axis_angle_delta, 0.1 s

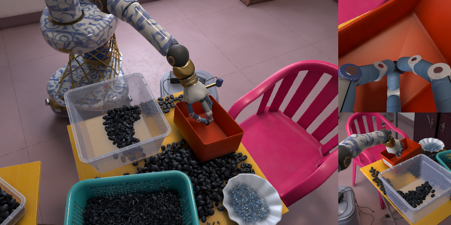R 521 671 94, 38 51 -77, 86 -50 9, 7, tips 0 -9 144, 12 6 145, -12 5 145. Camera 1085 567 827, -62 -4 -79, -11 99 4

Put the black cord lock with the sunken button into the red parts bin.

position: 0.5 0.5 -2.5; rotation: 0.84 -0.16 -0.51 2.9; gripper: 0.0; thumb: 0.0 0.3 -0.1; index: -0.9 -0.4 -0.5; middle: 0.9 -0.3 -0.4
